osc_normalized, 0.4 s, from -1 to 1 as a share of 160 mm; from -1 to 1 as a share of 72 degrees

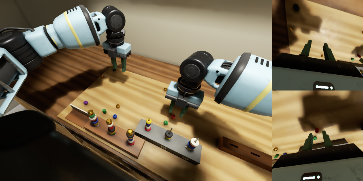R 500 6 864, -7 0 -100, -2 -100 0, 32. L 579 314 925, 0 0 -100, -1 -100 0, 40. Base. Camera 200 35 1265, 61 30 -74, 45 -90 0

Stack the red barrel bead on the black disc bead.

[0.000, 0.000, 0.000, 0.000, 0.000, 0.000, 0.41, 0.348, 0.427, -0.196, 0.000, 0.000, 0.000, 0.27, 0.000, 0.000, 0.000]
